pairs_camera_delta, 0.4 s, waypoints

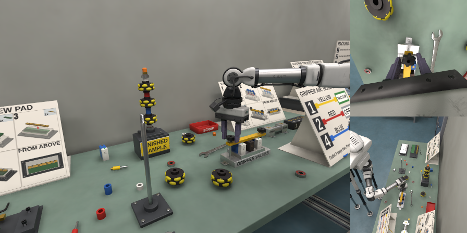R 208 78 712, 5 96 28, -71 -17 68, 41. Base. Camera 1238, -5 -96 -28

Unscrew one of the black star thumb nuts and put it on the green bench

position x=+0 y=-1 z=+0 rotation rx=+2.9 ry=+52.8 rz=+15.9 | base forward=+0 left=+0 turn_left=+0.0
